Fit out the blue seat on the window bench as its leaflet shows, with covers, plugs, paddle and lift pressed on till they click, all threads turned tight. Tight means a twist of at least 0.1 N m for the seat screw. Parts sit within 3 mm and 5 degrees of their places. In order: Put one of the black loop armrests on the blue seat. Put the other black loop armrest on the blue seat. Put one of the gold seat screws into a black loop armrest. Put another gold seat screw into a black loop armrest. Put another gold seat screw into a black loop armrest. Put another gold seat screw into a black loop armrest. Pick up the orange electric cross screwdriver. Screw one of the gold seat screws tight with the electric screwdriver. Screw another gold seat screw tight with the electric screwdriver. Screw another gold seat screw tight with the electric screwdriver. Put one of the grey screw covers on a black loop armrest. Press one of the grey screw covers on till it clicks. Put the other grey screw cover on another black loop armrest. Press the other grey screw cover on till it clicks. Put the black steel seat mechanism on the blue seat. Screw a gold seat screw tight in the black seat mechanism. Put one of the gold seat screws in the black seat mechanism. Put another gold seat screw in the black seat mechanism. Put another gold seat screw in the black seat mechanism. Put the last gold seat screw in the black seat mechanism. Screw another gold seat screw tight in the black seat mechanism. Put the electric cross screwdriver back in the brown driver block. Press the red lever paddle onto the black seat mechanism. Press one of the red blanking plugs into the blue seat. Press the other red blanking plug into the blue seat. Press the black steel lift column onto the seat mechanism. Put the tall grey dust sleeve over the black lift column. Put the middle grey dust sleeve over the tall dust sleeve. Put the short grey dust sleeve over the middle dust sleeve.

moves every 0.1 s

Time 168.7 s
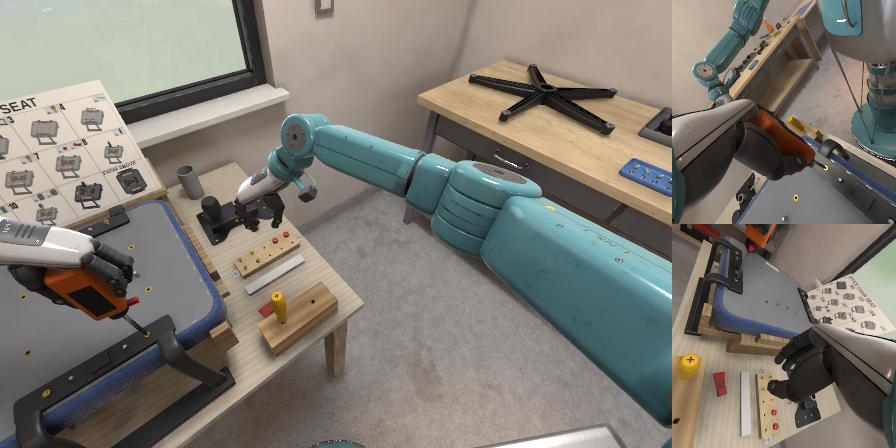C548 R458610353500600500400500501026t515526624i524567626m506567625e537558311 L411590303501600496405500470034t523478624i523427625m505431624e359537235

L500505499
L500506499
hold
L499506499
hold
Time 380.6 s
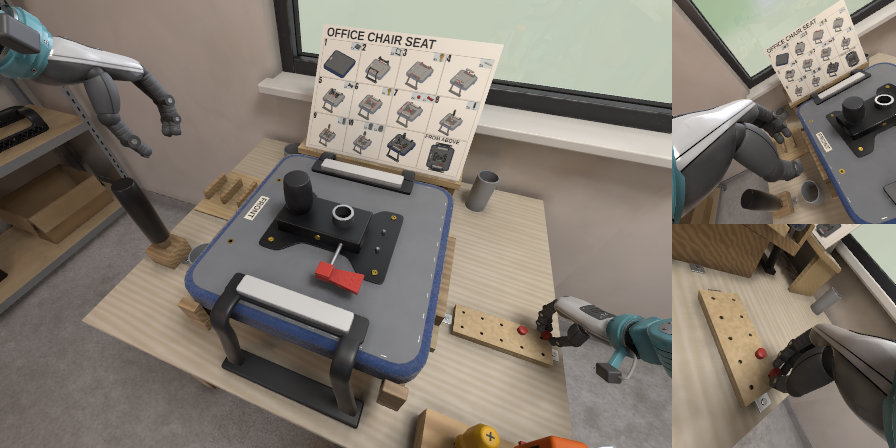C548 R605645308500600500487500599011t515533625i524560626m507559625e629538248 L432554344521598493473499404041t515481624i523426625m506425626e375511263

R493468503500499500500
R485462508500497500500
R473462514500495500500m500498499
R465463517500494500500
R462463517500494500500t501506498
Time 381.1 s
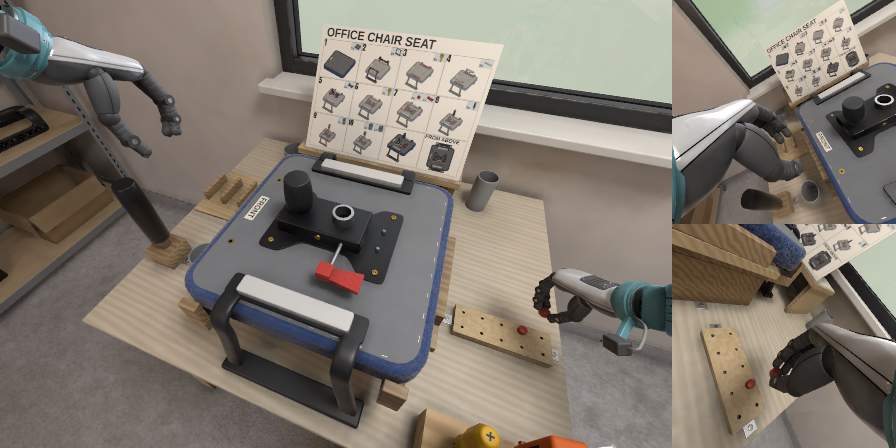C548 R594627313500600500481500598011t515533625i524559626m507558625e629530245 L432554344521598493473499404041t515481624i523426625m506425626e375511263

R462463516500494500500i499496499
R461463515500494501500
R460464513500494501500m499497499
R460463512500494500500
R459463511500494500500
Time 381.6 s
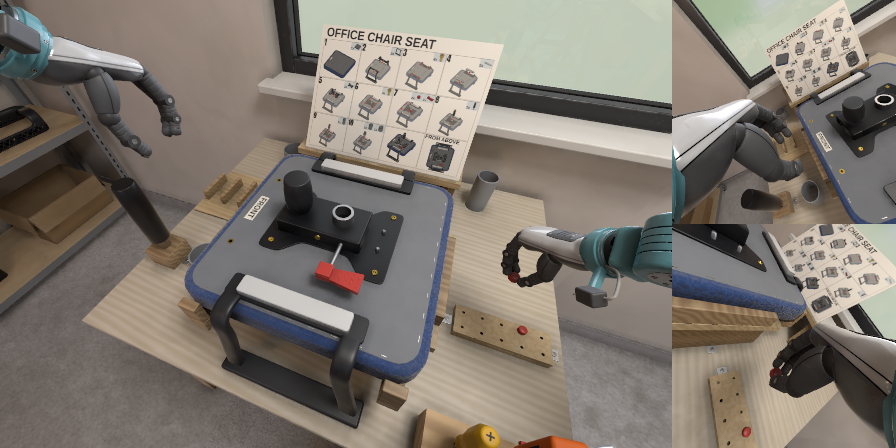C548 R574607321500600500470500595010t515533624i524559626m506558625e629532250 L432554344521598493473499404041t515481624i523426625m506425626e375511263

R459463509500494500500
R458465507500494501500
R457466505500494501500e489526533
R455467503500494500500e485525540
R454468501500494500500
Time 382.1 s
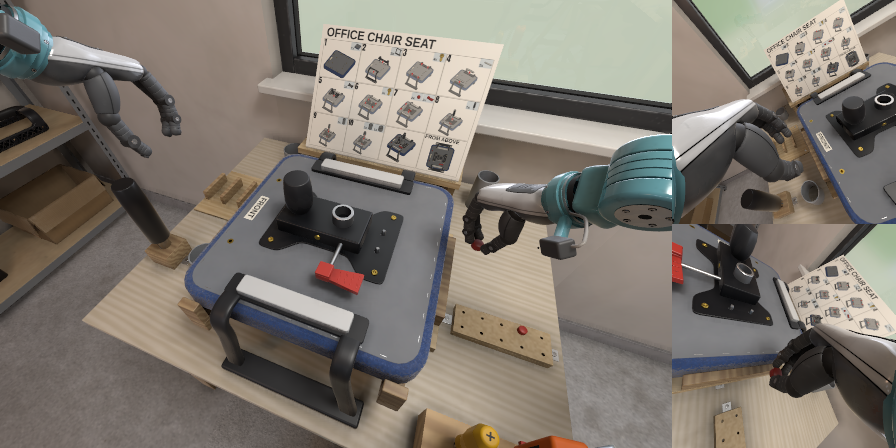C548 R551588325500600500460500592010t515533624i524559626m506558625e624544265 L432554344521598493473499404041t515481624i523426625m506425626e375511263

R453472498500494500500
R451475496500494500500
R449479495500494500500
R447484494500494500500
R446489494500494500500
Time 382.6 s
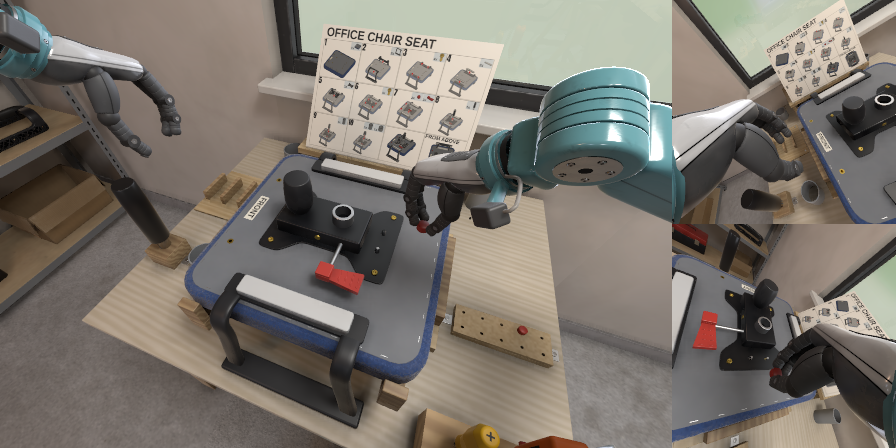C548 R525576323500600499450500587010t515533624i524559626m506558625e605553291 L432554344521598493473499404041t515481624i523426625m506425626e375511263

R445494495500494500500
R444499497500494500500e449502532
R444503499500494501500
R445506502500494501500
R446509505500494501500
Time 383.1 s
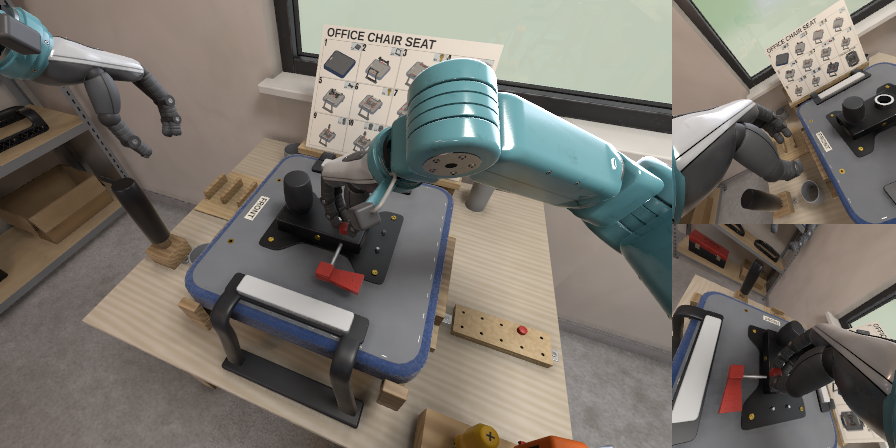C548 R496576322500600499441501581010t515533624i524559626m506558625e578555308 L432554344521598493473499404041t515481624i523426625m506425626e375511263

R446511508501494500500
R447512510501493501500
R447513513500493501500
R448514516500494501500
R449514518501494501500
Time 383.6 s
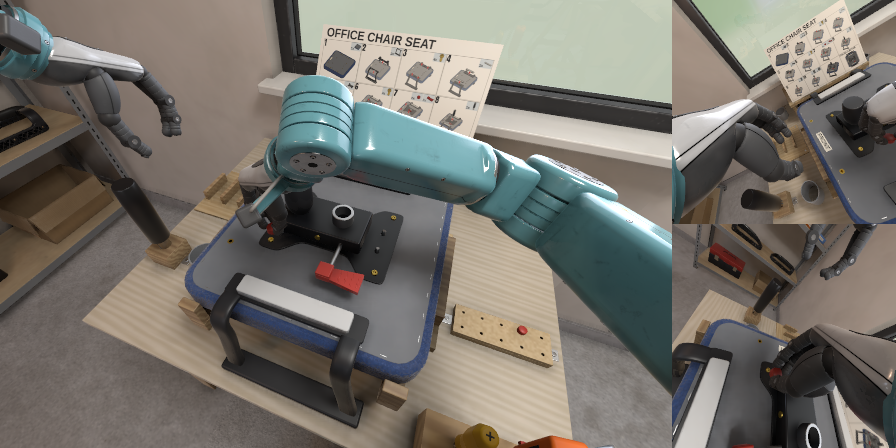C548 R468582328501600499432502573010t515533624i524559626m506558625e554557311 L432554344521598493473499404041t515481624i523426625m506425626e375511263

R450514519501494501500e460497498
R455517519501495501500
R462520517501496501500
R475521512500497501500e481499496
R489519507e495498499
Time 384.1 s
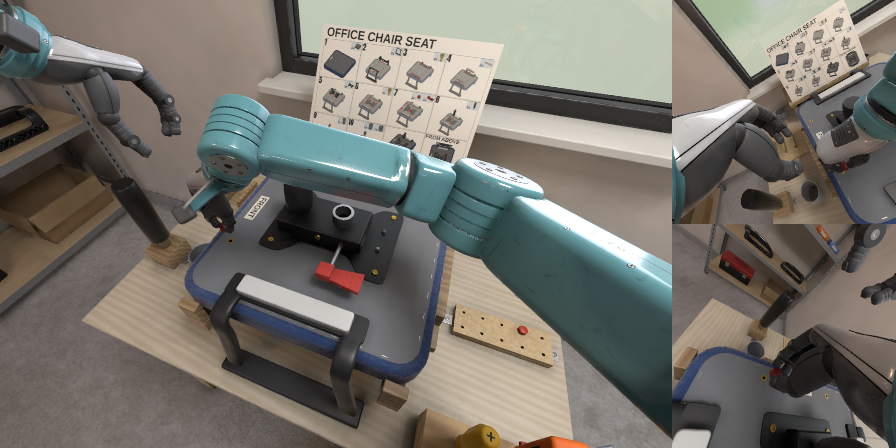C548 R446591336501600499426502567010t515533624i524559626m506558625e535555309 L432554344521598493473499404041t515481624i523426625m506425626e376511263

R499513503e503501500
Re504501500
R501502501501500501500
R500500501
hold
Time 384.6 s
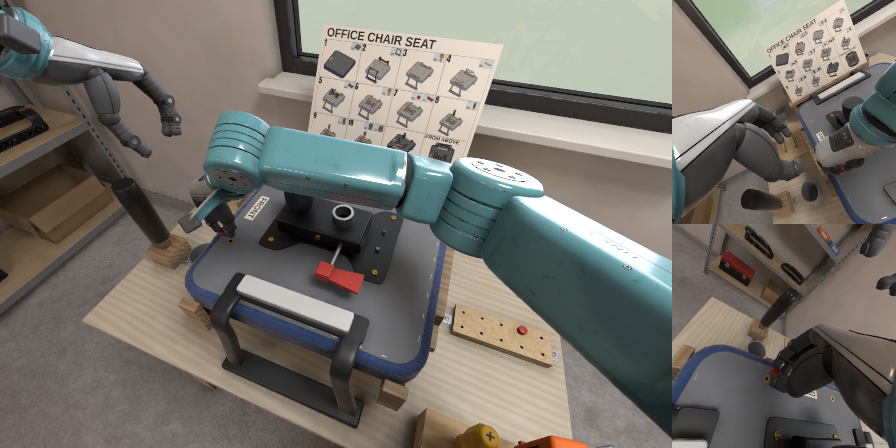C548 R446595337500600500426500567010t515533624i524559626m506558625e536556309 L431554344521598493473499404041t515481624i523426625m506425626e375511263

R500500500
R500502500
R500505501
R501507501
R501508501
R501508501
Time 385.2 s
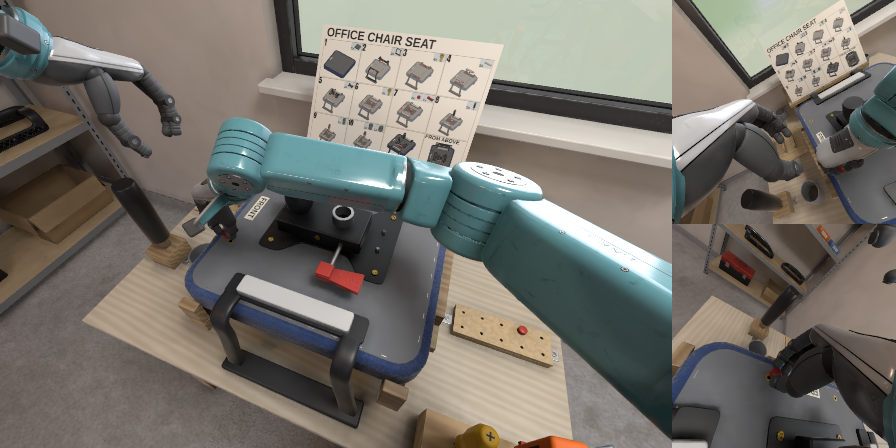C548 R446597337500600500426500567010t515533624i524559626m506558625e536557309 L431554344521598493473499404041t515481624i523426625m506425626e375511263

R501507501
R500506500
R500505500
R500505500
hold
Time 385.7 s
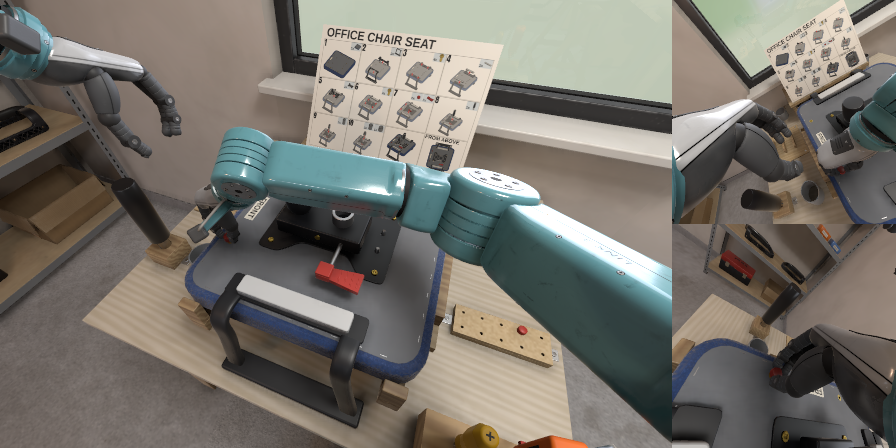C548 R446600337500600500426500567010t515534624i524559626m506558625e536558309 L431554344521598493473499404041t515481624i523426625m506425626e375511263

R501504500
hold
hold
Rt500508498i499494498m500497499
R500504500t501516495i498490497m500493497
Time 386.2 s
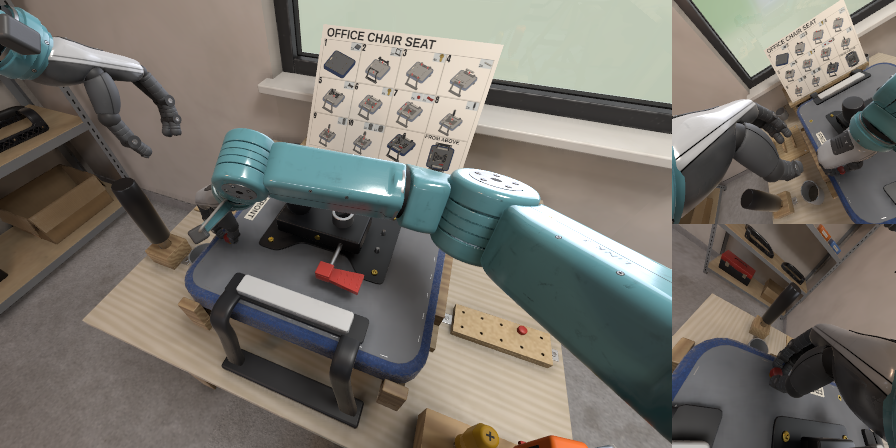C548 R446600337499600500426500567010t515534624i524559626m506558625e536559309 L431554344521598493473499404041t515481624i523426625m506425626e375511263

R500506500t503526489i497486494m500489494
R501508499t504527489i497485494m500489494
R501510499
R501511499m499488494
R501512498
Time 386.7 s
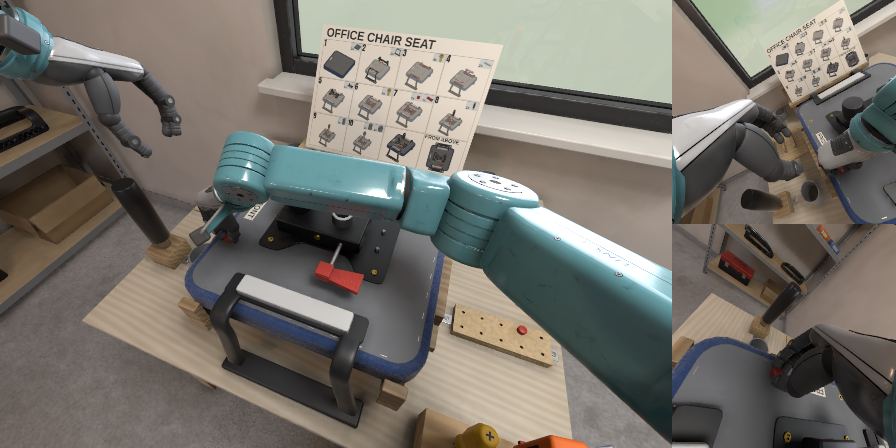C548 R446601338499600501426499567008t513535624i524558625m507558625e536559309 L431554344521598493473499404041t515481624i523426625m506425626e375511263

R501513498
R501514499
R502513499t505526489i497487495
hold
hold
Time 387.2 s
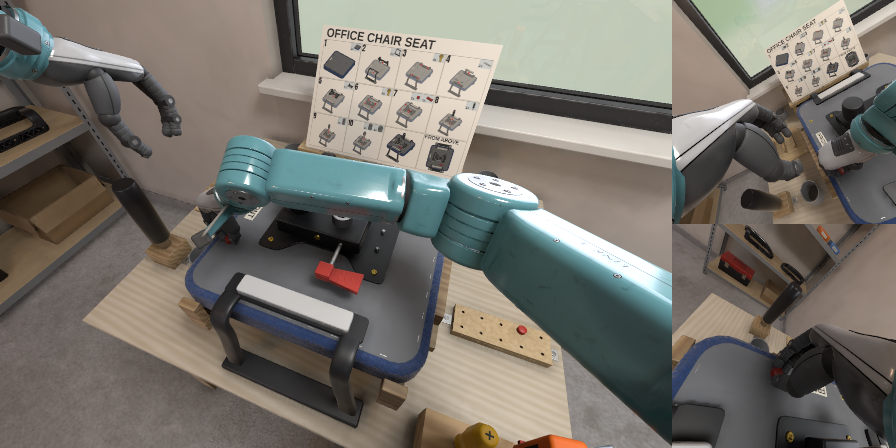C548 R446602338499600501426498567007t513536623i524558625m507558625e536560309 L431554344521598493473499404041t515481624i523426625m506425626e375511263

R501506500t502513495i498493497m499494497
R500501500t500499500i500499500m500499500
R500500500499500499500i500501500m500501500 L499500501
Rt500499500i500502500m500502500
R501500500t500499500i500502500m500503500
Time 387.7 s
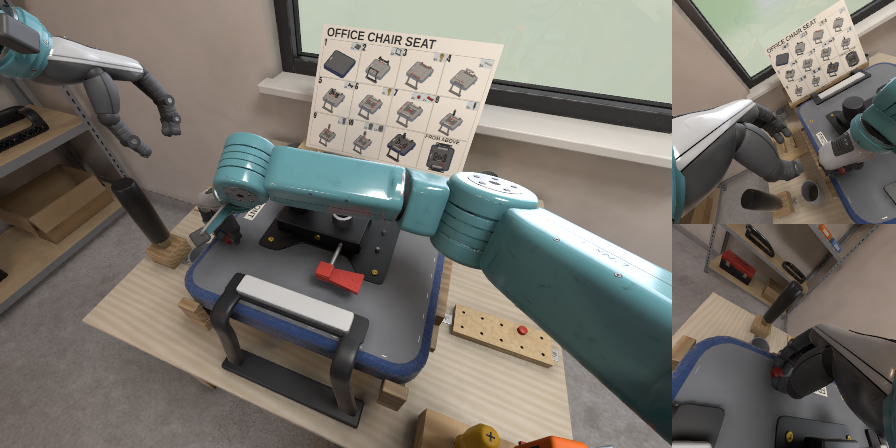C548 R446601337500600500426500567012t513533624i524561625m506560625e536559308 L431554344521598493473499404041t515481624i523426625m506425626e375511263

Rt500498500i500502500m500503500
R500503500t501493500i500508500m500508500
R501505500t502493501i499509500
R501500500i499509500
R500494500t502495501i499507500
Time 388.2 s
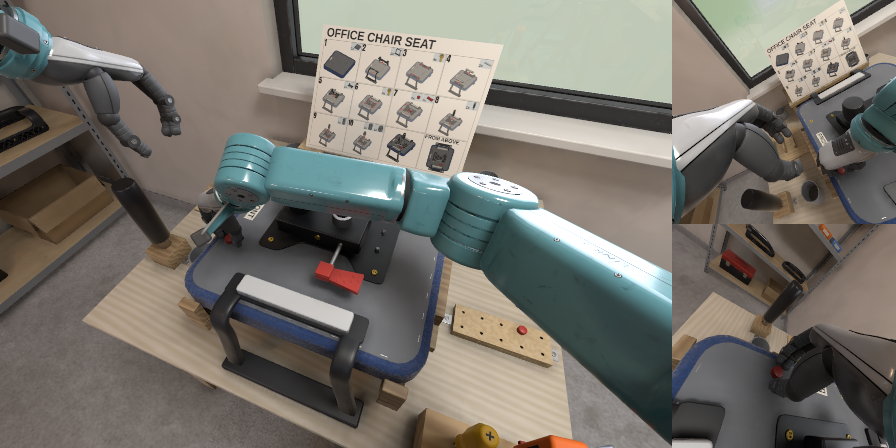C548 R446601337500600499426500567027t514527624i523570625m506568625e536560308 L431554344521598493473499404041t515481624i523426625m506425626e375511263

R499486500t502495501i500503500
R501479499t501499500i500498500
R508471497500501500500e507483507
R517465494500502500500i500497500m500499500e515481509
R530466489500504500500e526487508
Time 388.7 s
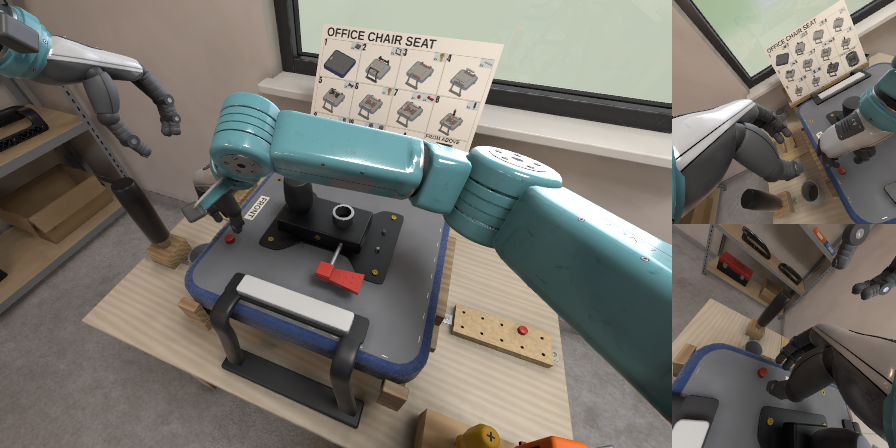C548 R451587335500600500427500568028t516525624i523568625m506568625e540553311 L431554344521598493473499404041t515481624i523426625m506425626e375511263

R541471486499506500500e535492507
R548474488499506500500
R551477491499506499500
R552480493499506499500
R554482496500507499500
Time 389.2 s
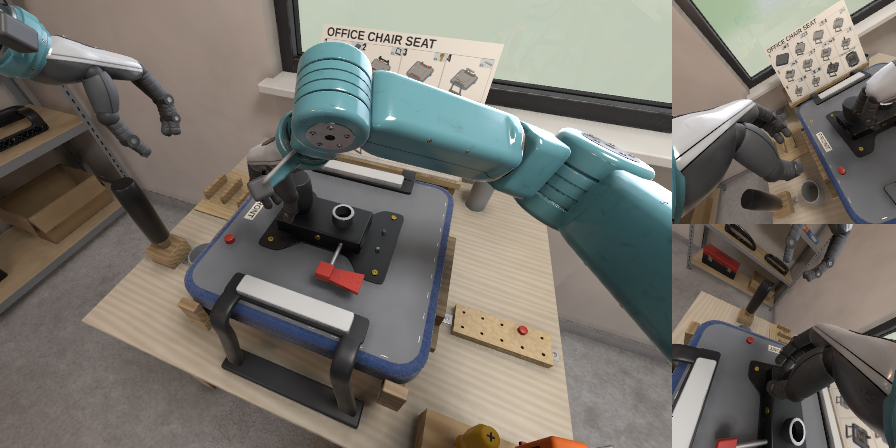C548 R477575330499600500435500576027t516525624i523568625m506567625e560550313 L431554344521598493473499404041t515481624i523426625m506425626e375511263

R555486499500507499500
R556490501499506499500
R557495503499506499500e550496485
R557499504499506500500
R556504504499506500500
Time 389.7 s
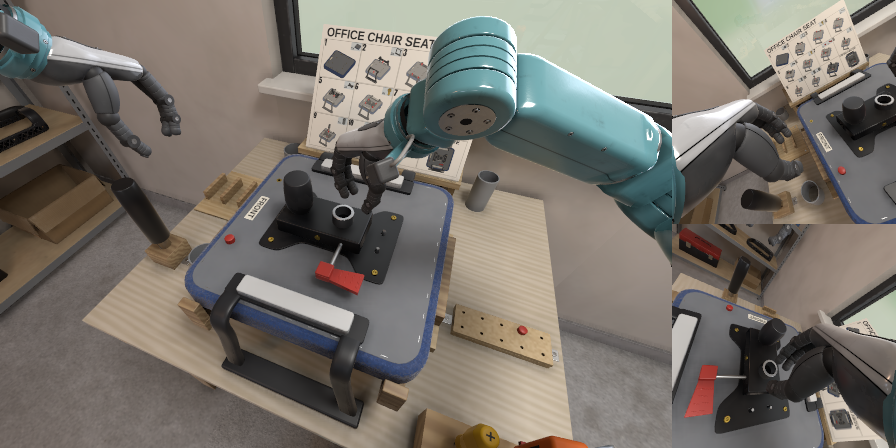C548 R506571331499600500444500583027t516525624i523568625m506567625e586548306 L431554344521598493473499404041t515481624i523426625m506425626e375511263

R556509504499507499500
R555514503500507499500
R554518502500506499500
R552522500500506500500
R550525499499506500500
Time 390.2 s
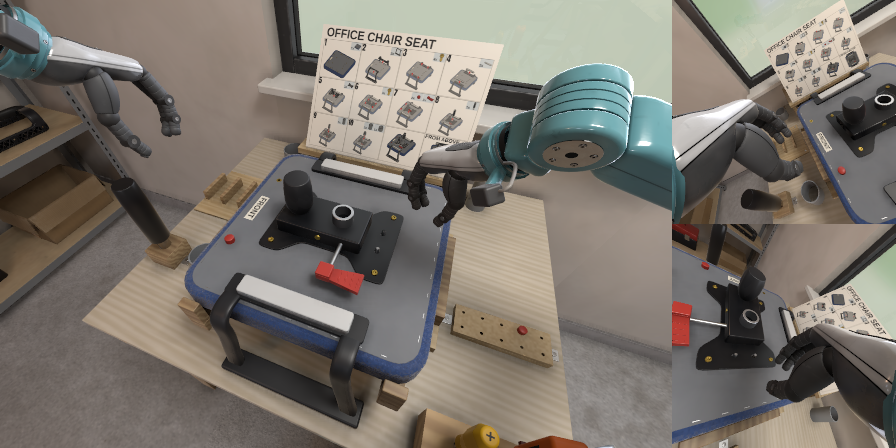C548 R534580331499600500454500589027t516525624i523568625m506567625e611550287 L431554344521598493473499404041t515481624i523426625m506425626e375511263

R549527497500506500500
R548529496500507499500
R546532493500507499500
R544534492500506500500
R543535490500506500500
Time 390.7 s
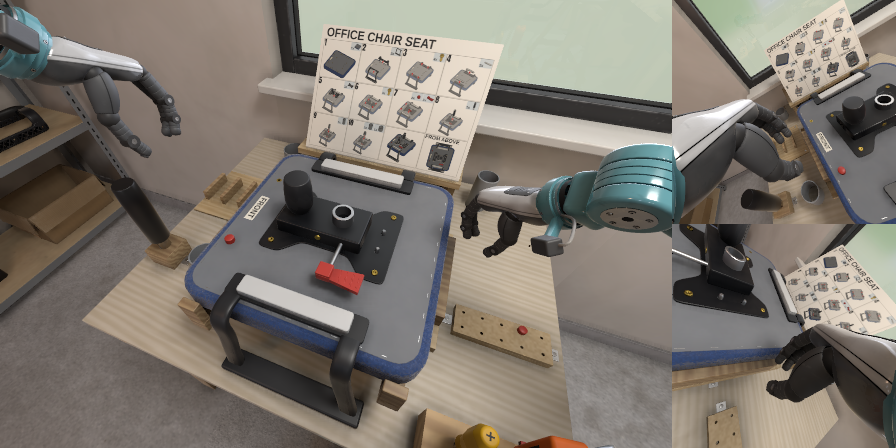C548 R559597328500600500465500594027t516525624i523568625m506567625e625543263 L431554344521598493473499404041t515481624i523426625m506425626e375511263

R542536488500506500500
R541536487500506500500
R540537486500507500500
R538538485500507500500
R537539484500506500500
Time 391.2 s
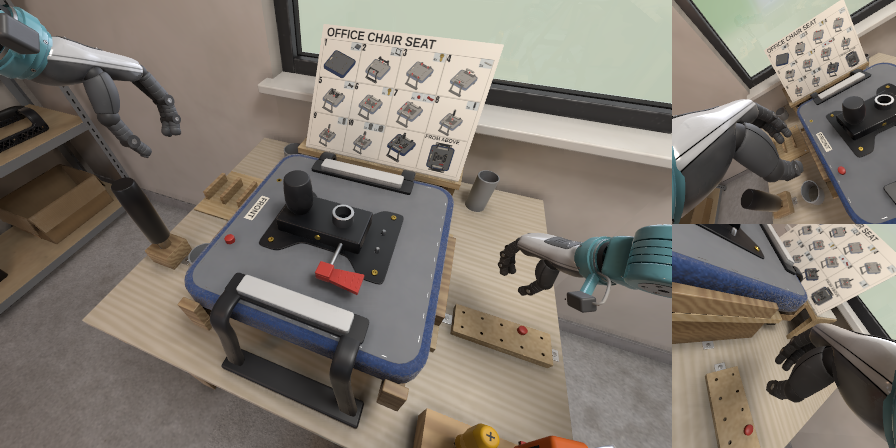C548 R580616320499600500476500597027t516525624i523568625m506567625e629533250 L431554344521598493473499404041t515481624i523426625m506425626e375511263

R537540483500506500500
R536540482500506500500
R531540483500506499500
R525538486500505499500
R514530492
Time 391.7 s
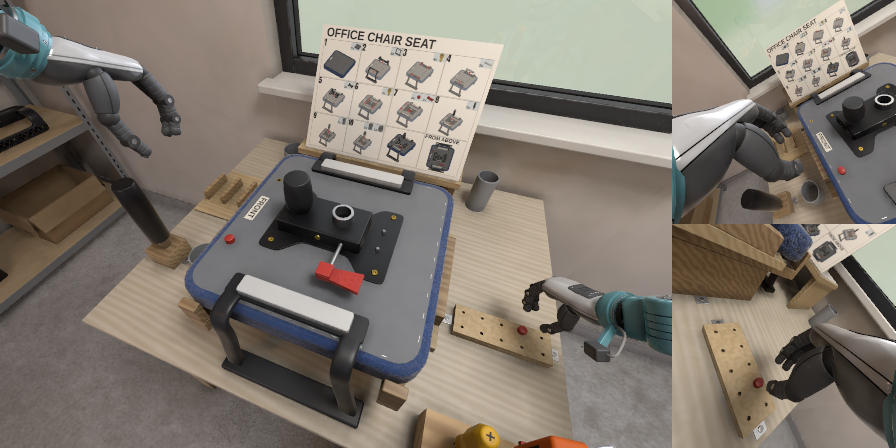C548 R596637312500600500486500599027t516525624i523568625m506567625e629535248 L431554344521598493473499404041t515481624i523426625m506425626e375511263

R505521497
R500511500
hold
hold
hold
R498506501
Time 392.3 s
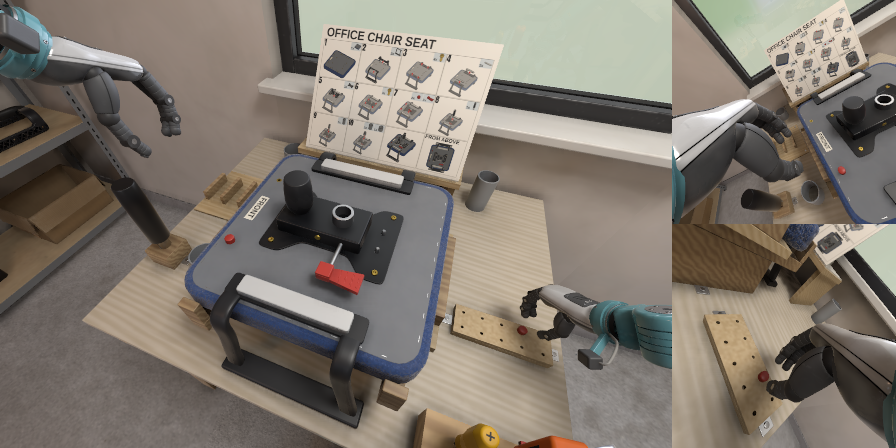C548 R596641311500600500486500599027t516525624i523568625m506567625e629538250 L431554344521598493473499404041t515481624i523426625m506425626e375511263

R496512501
R497516501
R499515500
R500512500
R500509500
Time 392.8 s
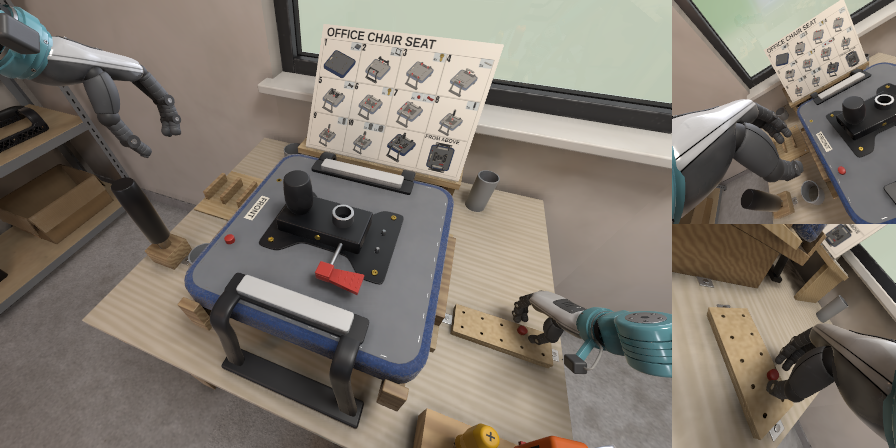C548 R595648312500600500486500599027t516525624i523568625m506567625e628543253 L431554344521598493473499404041t515481624i523426625m506425626e375511263

R500506500
R500504500
hold
hold
hold
Rt499505500i500496500m500496500
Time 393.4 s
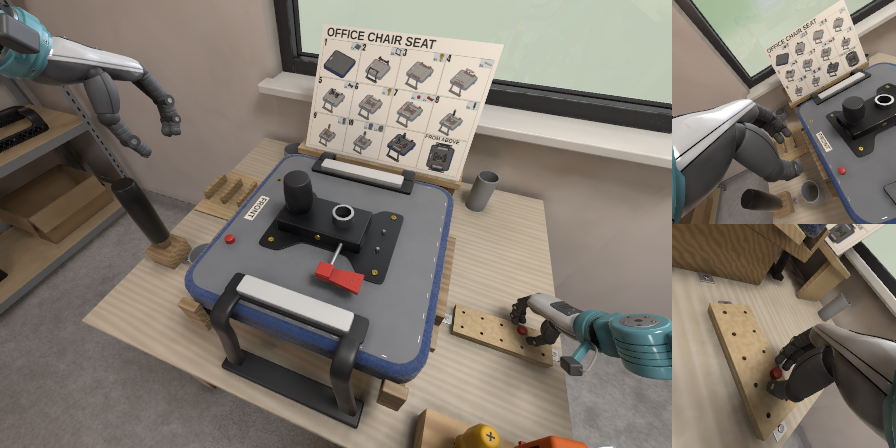C548 R595650312500600500486500599027t516526624i523568625m506567625e628544254 L431554344521598493473499404041t515481624i523426625m506425626e375511263

hold
Rt500505500i500496500m500496500
Rt500504500i500496500m500496500
Rt500504500i500496500m500496500
Rt500504500i500496500m500496500
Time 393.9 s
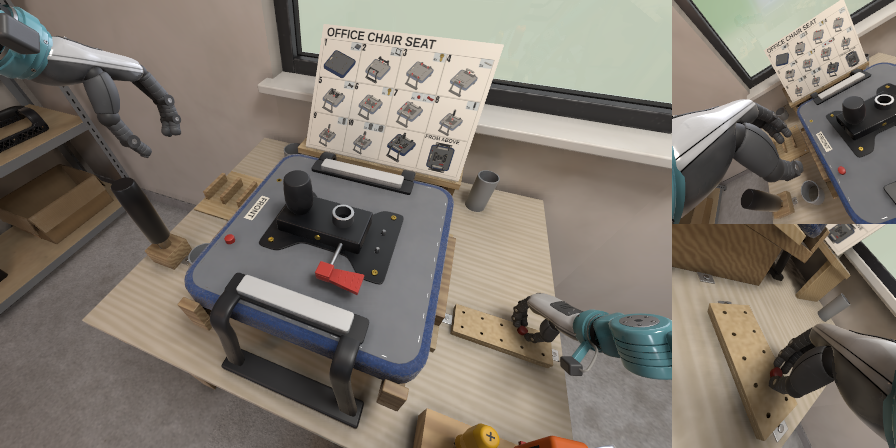C548 R595650312500600500486500599013t515533624i523561625m506561625e628544254 L431554344521598493473499404041t515481624i523426625m506425626e375511263

Rt500504500i500496500m500495500
Rt500499500i500501500m500498500
Rt500504498i500499499m500499499
Rt501507498i500498499m500499499
R500498500t500505499i500499500
R500494500i500498500
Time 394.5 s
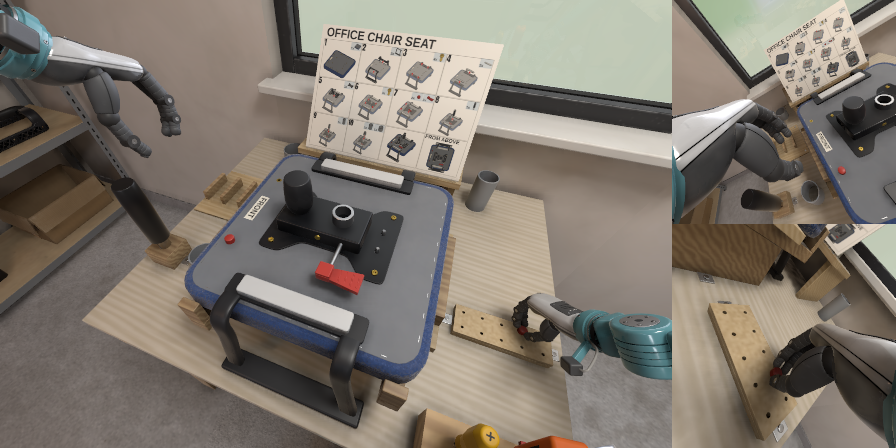C548 R595649312500600500486500599011t515534624i524561625m507560625e628544253 L431554344521598493473499404041t515481624i523426625m506425626e375511263

R500489500
R500485500
R499477501
R496468502t501505499m500497499
R489460505500499500500i499497499
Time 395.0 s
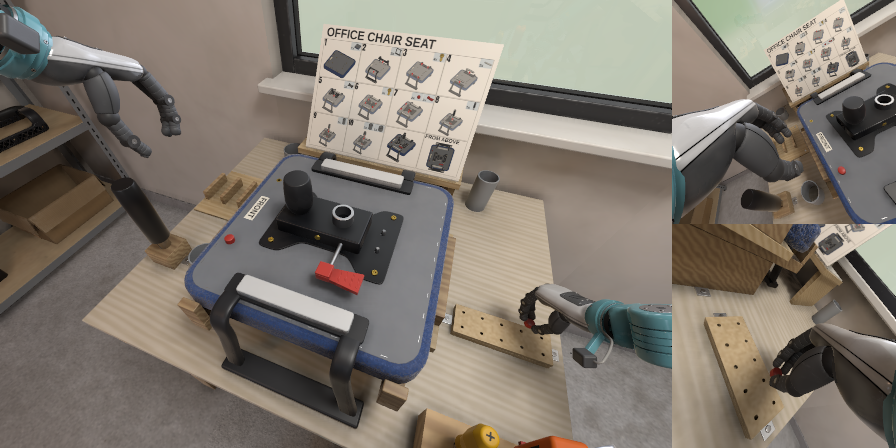C548 R595639312500600500486500599011t515534624i524560625m507560625e629537250 L431554344521598493473499404041t515481624i523426625m506425626e375511263

R479457510500498500500e502487489
R472457513499497500500e500493494
R468457515499496501500
R467459515500496500500t500506498
R466460516500496500500
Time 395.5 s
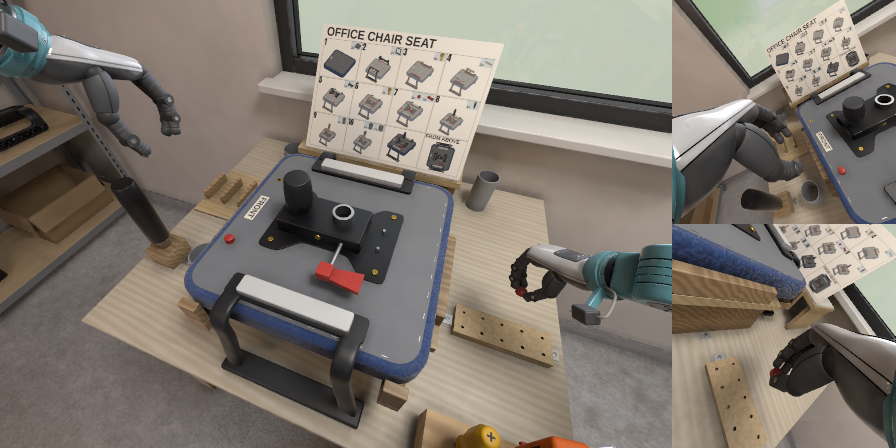C548 R581616319500600500481500598010t515534625i524560625m507559625e629533248 L431554344521598493473499404041t515481624i523426625m506425626e375511263

R464463517500496500500
R463464519500496501500
R461466520500497501500
R460468521500497500500
R459470522500497500500
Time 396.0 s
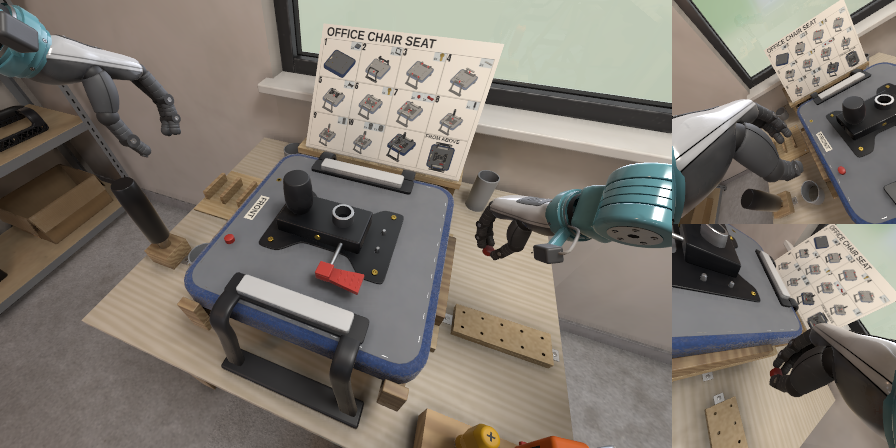C548 R561597329500600500474500597010t515534624i524560625m507559625e626542262 L431554344521598493473499404041t515481624i523426625m506425626e375511263

R459471523500497500500
R458473523500497500500e472515548
R457475524500497500500e468509548
R456477525501497500500
R455479525501497500500
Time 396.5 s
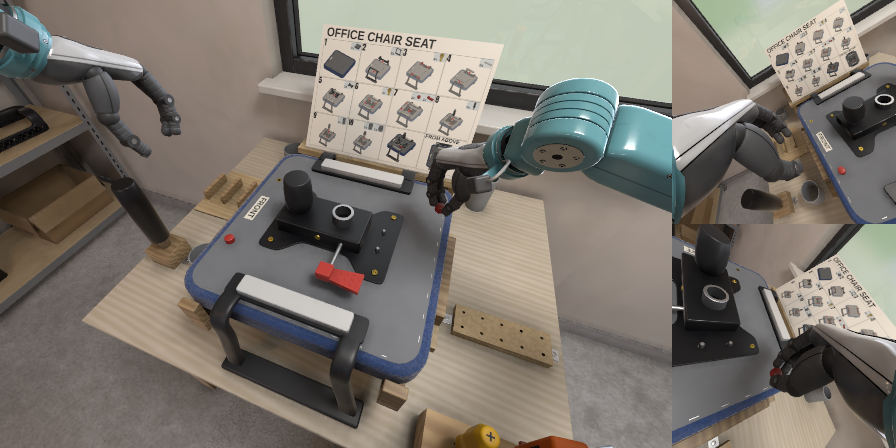C548 R538583342500600499469501595010t515534624i524560625m507559625e611550287 L431554344521598493473499404041t515481624i523426625m506425626e375511263

R455481525501497500500
R455482526500497500500
R455483527500497500500
R455483528501497500500
R456484528501497501500
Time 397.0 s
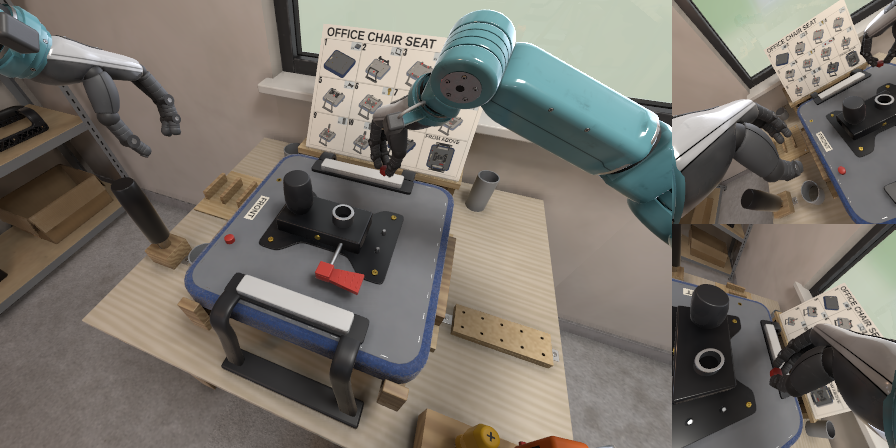C548 R515574356500600499464501593010t515534624i524560625m507559625e587548305 L431554344521598493473499404041t515481624i523426625m506425626e375511263

R456484528501497501500e454485520
R456484529
R457483530501498500500
R463485527501498500500
R471487522501498500500
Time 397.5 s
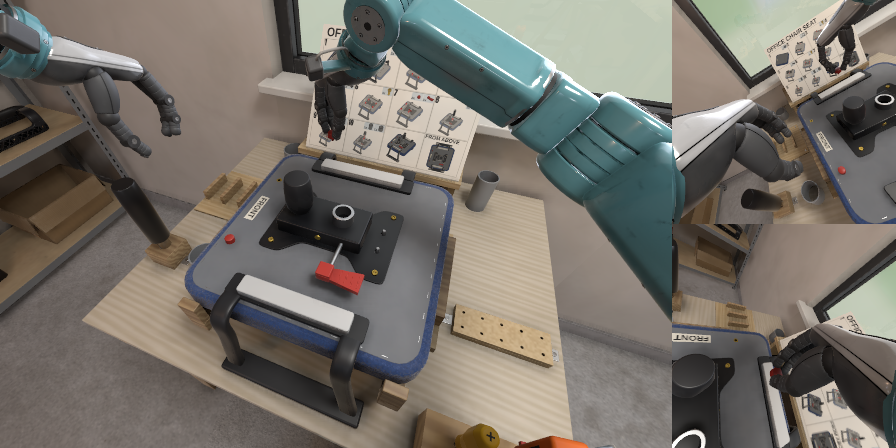C548 R493565371500600499459501591010t515534624i524560625m507559625e562540314 L431554344521598493473499404041t515481624i523426625m506425626e375511263

R483491514
R493496506
hold
R501501501501500501500
hold
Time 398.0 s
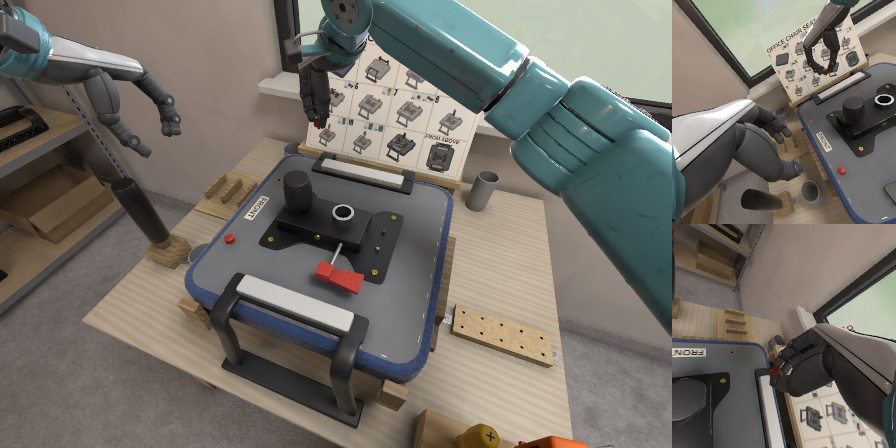C548 R488563374500600499458501591010t515534624i524560625m507559625e556538314 L431554344521598493473499404041t515481624i523426625m506425626e375511263

hold
hold
R500505501e498509501 L500505501e497515504
R500513501e495523503 L500513501e494534508
R499522501499500500500m499496498e495534504 L499522502499500500500e493546510
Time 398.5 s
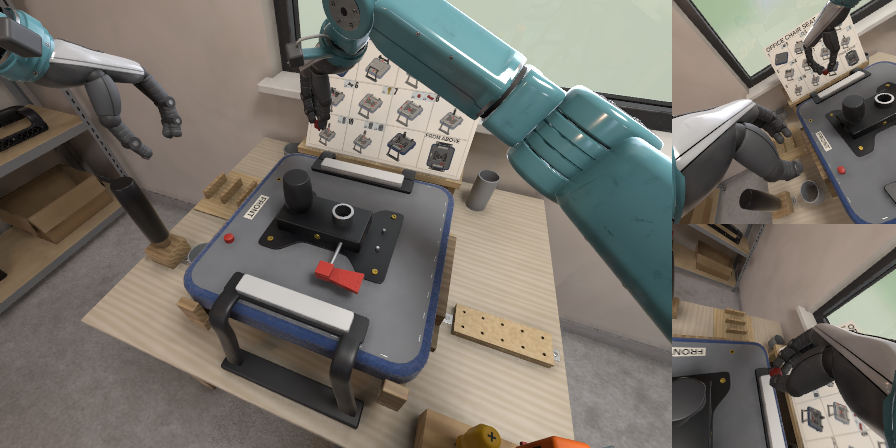C548 R488564374500600500459500591010t515534624i524560625m507559625e555541314 L432555344521598493473499404041t515481624i523426625m506425626e374516264

R499527501e495538505 L499527502e494550510
R500526501e496536505 L500526500e495546509
R500521500e497531505 L500520500e496537507
R500518500e497527506 L500517500e497532507
R500520500e497529506 L500520500e497534507
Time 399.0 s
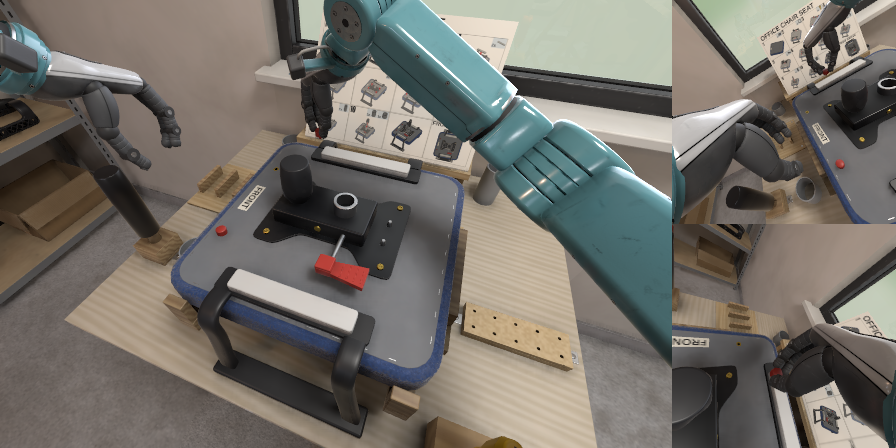C548 R488566370500600499458501591010t515534624i524560625m506559625e554548312 L432556340521598493473499404041t515481624i523426625m506425626e372527264

R500521500e497530506 L500521500e498536508
R500519500e497529506 L500520500e498535508
R500518499e496530506 L500519499e499536509
R500515499e494529506 L501516499e500536510
R500508499e493523505 L501509499e501531510
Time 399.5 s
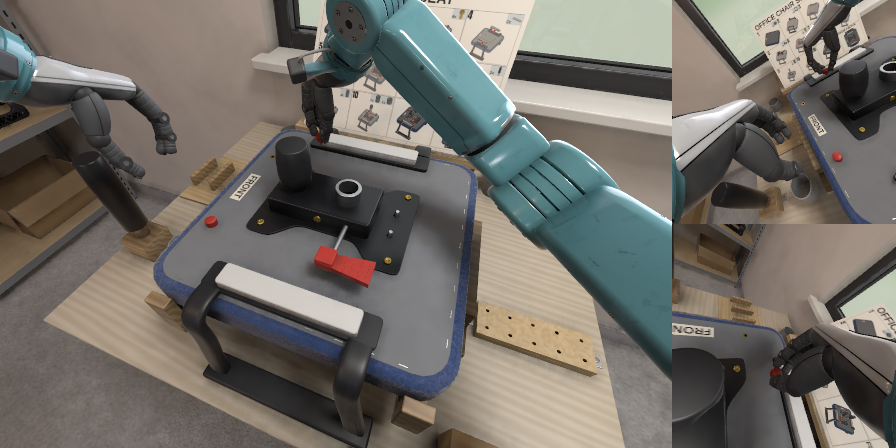C548 R489564365500600499459501591010t515534624i524560625m506559625e553553310 L433555334521598493473499404041t515481624i523426625m506425626e372535262

R500501499e494512502 L500501499e502519507
Ri500497499m500498499
L500500499
hold
hold
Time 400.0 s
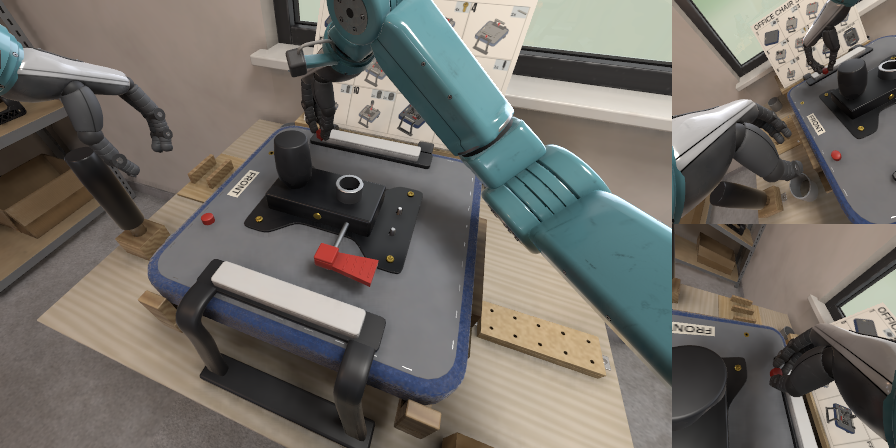C548 R489562363500600499459501591010t515534624i524560625m506559625e552553309 L433554333521598493473499404041t515481624i523426625m506425626e373538263

R490499502501499500500e495492502
R478495505501498500500e488483503
R468491508500498500500 L500500500501500500500
R463490510500498500500
R460497510501497499500
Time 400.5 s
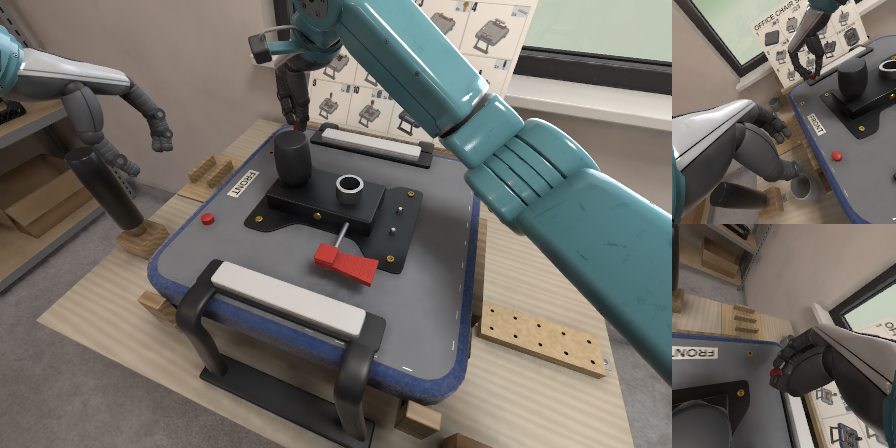C548 R477559366500600499456501590010t515534624i524560625m506559625e542545310 L433553333521598494473499404041t515481624i523426625m506425626e373538263

R461507510501497500500e469480495
R472517507501498500500e483488497
R486522505e495498499
R495520502e502505500
R499514501e505505501
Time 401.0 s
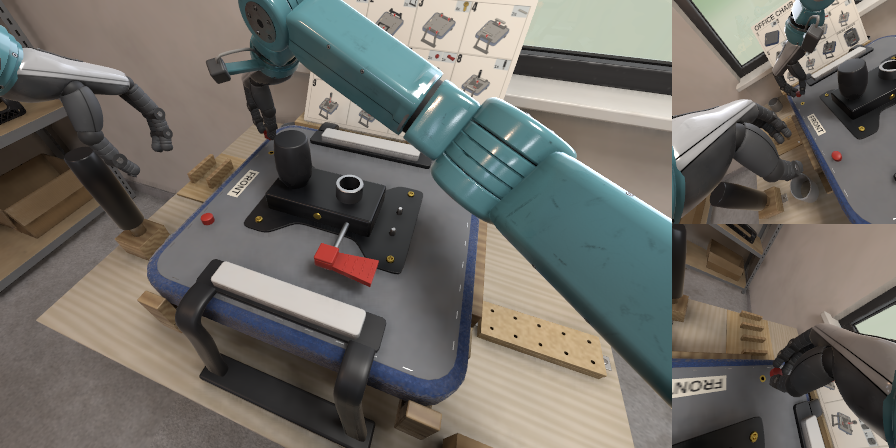C548 R465567370501600500453500588010t515534624i524560625m506559625e533540308 L433553333521598494473499404041t515481624i523426625m506425626e373538263

R500508500e504503501
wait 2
R500500500
hold
R500501500
R499503500500499500500
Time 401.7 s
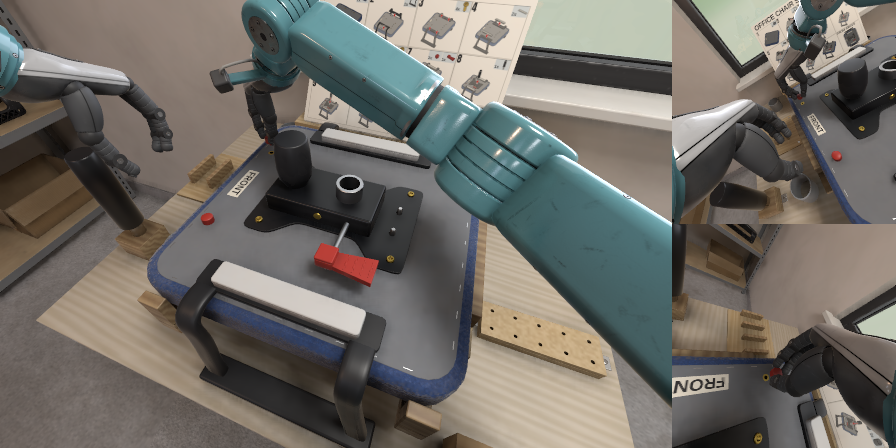C548 R465569370501600500453500588010t515534624i524560625m506559625e534541309 L433553333521598494473499404041t515481624i523426625m506425626e373538263

R499506500e503499501
R499508500e504499501
R500507500e504499501
R500506500e503500500
R500505500e503499500
